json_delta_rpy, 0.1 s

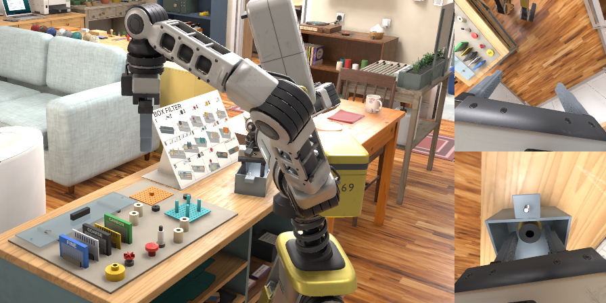R 22 -609 45, 0 0 -100, 98 -18 0, 53. L 392 242 512, 0 0 -100, 0 100 0, 110. Base. Camera 382 1289 878, -13 -93 -35, -99 12 5

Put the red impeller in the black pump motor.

{"right": {"position": {"x": 3.1, "y": 3.3, "z": 20.3}}}
